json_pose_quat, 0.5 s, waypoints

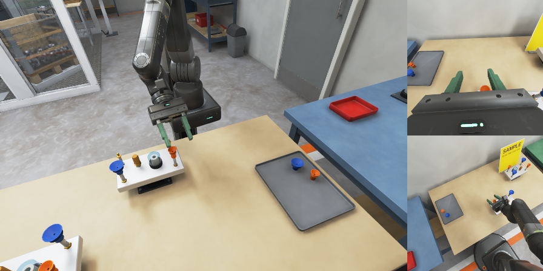R 496 -177 1060, 84 2 -54, 3 -100 1, 58. Base. Camera 960 -266 1479, -71 25 -66, 39 92 -6
{"arm": {"position": [0.496, -0.177, 1.060], "rotation": [0.004, -0.879, -0.015, -0.477], "gripper": 0.058}, "base": [0.000, 0.000, 0.000]}

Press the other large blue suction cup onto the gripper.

{"arm": {"position": [0.545, 0.013, 1.018], "rotation": [0.107, -0.860, -0.205, -0.454]}}
